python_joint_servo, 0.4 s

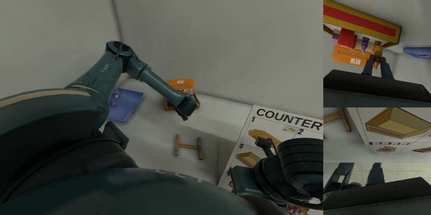R joints 97 28 -98 134 -88 83 -107, 269 -68 91, 0 0 -100, 54 -84 0, 0. L joints 98 44 -124 119 -147 107 -46, 485 331 96, 54 72 -43, -80 59 -2, 21. Torso joints 329. Base. Head 42 44. Camera 91 55 461, 54 48 -69, 67 -74 0
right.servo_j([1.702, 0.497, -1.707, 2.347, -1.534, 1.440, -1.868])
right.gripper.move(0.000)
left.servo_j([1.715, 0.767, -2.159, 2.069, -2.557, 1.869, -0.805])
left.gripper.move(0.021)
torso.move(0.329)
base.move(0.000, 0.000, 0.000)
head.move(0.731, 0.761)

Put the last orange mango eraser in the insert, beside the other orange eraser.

left.servo_j([1.706, 0.772, -2.138, 2.049, -2.520, 1.852, -0.807])
left.gripper.move(0.010)
head.move(0.729, 0.762)
